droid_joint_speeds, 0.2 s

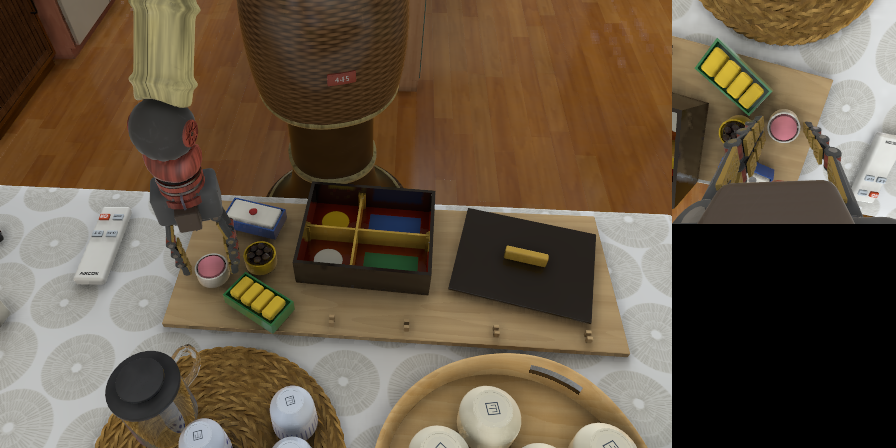R joints 29 41 32 76 0 31 -28, 581 -301 59, 0 0 -100, 0 -100 0, 63. Torso joints 264. Camera 1172 -175 792, -64 9 -76, 19 98 -4

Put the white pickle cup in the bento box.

[0.00, 0.02, 0.00, -0.01, 0.00, 0.00, 0.00, 0.63, 0.000]
